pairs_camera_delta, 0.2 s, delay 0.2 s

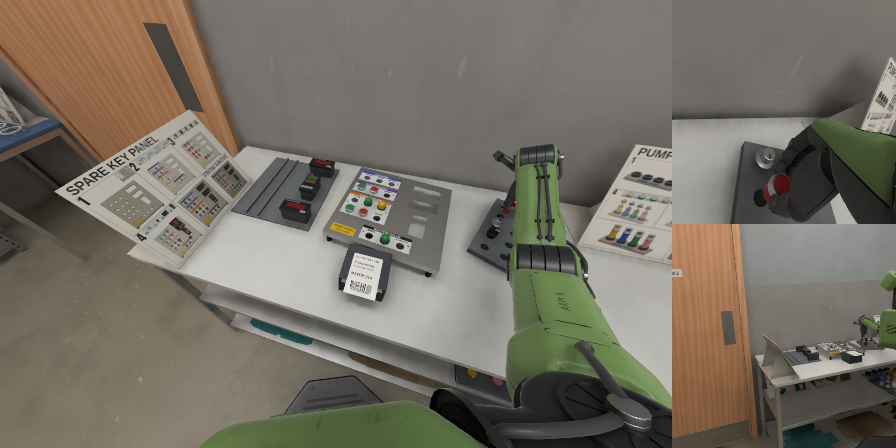R 557 -66 712, 0 65 76, 92 -31 26, 22, tips 15 27 124, 24 64 125, 6 65 125, -10 41 58. Base. Camera 583, 0 -65 -76

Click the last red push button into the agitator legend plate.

position x=-58 y=-53 z=-9 rotation rx=+0.5 ry=-6.3 rz=-7.3 grip=-15 thumb thumb_x=+0 thumb_y=+13 thumb_z=-3 index index_x=-1 index_y=-7 index_z=-1 middle middle_x=+0 middle_y=-5 middle_z=-2 ring ring_x=+0 ring_y=+2 ring_z=-2
